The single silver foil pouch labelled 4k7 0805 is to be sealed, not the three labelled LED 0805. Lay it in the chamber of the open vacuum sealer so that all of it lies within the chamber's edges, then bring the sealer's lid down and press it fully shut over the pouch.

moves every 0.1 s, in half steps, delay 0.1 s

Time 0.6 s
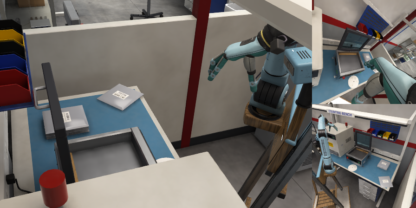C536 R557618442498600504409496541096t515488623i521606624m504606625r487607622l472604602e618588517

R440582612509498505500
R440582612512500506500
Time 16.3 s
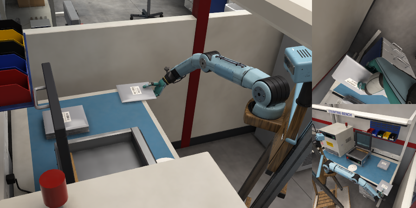C536 R498790693404500471500600500020t515529625i521565625m504564625r488565622l472569609e584705637

Ri500495500m500495500r500495500l500495500
Rt500505500i500495500m500495500r500495500l500494500
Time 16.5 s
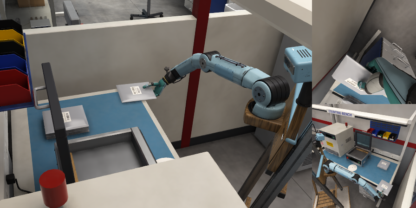C536 R498790693404500471500600500016t515531625i521563625m504562626r488563622l472566610e584705637

Rt500503499i500499499m500499499r500494500l500494500
Rt500508498i500497499m500499499r500499500l500494500
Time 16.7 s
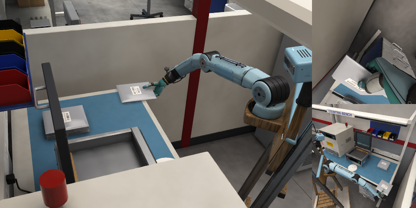C536 R498790693404500471500600500015t515531625i521561626m504561626r488561622l472563610e584705637

Rt501513496i500495498m500498498r500498499
Rt501514495r500497499
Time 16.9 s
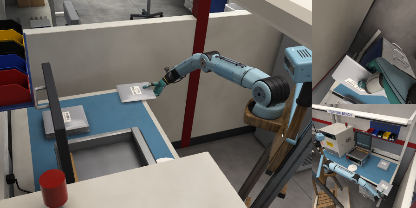C536 R498790693404500471500600501014t515532625i521561625m504561625r487561622l472560610e584705637

Ri500494498m500496498r500497499
Rm500496499l501497499
hold
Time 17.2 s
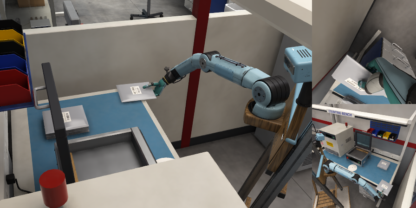C536 R498790693404500471499600501013t515532624i521561625m504561625r487560622l472559610e584705637

hold
R500470497499496498500t501514496m500497499l501499500
R498440494499492498500
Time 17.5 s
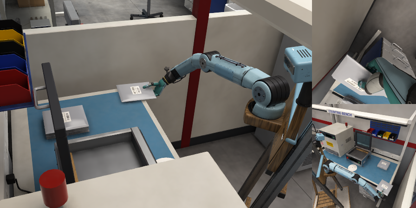C536 R498790693404500471499600501013t515532624i521560625m504560625r487560622l472559609e584705637

R494404476499482498500
R490386455499476498500
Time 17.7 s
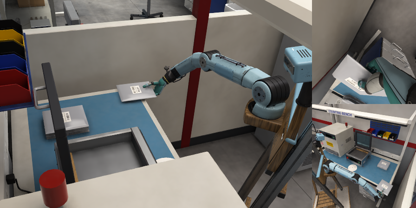C536 R498787693405500470500600500013t516532624i521561625m504560625r487560622l473559610e584702637

R483386425499468498500e471382489
R479400400500464500500e464384477
